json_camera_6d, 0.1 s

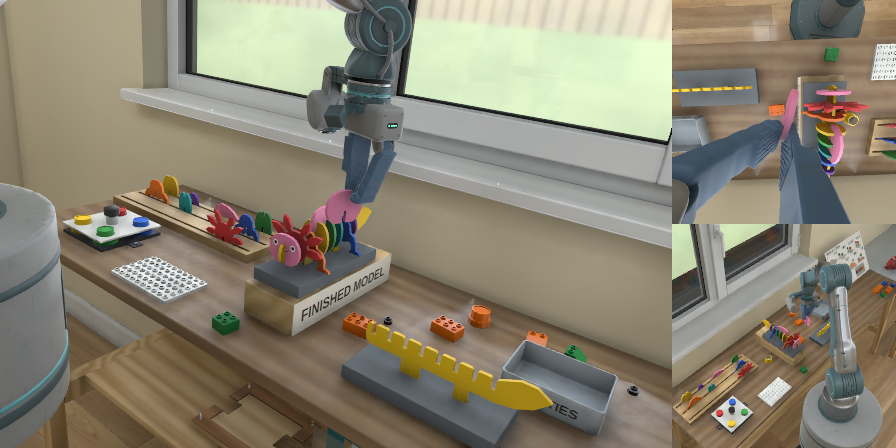R 30 -38 811, -10 93 36, -56 -35 75, 5. Base. Camera 481, 10 -93 -35
{"arm": {"position": [0.030, -0.038, 0.811], "rotation": [-0.820, 0.124, -0.559, -0.563, -0.352, 0.748], "gripper": 0.005}, "base": [0.000, 0.000, 0.000]}

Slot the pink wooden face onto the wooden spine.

{"arm": {"position": [0.056, 0.007, 0.787], "rotation": [-0.739, 0.166, -0.653, -0.666, -0.326, 0.671], "gripper": 0.000}, "base": [0.000, 0.000, 0.000]}
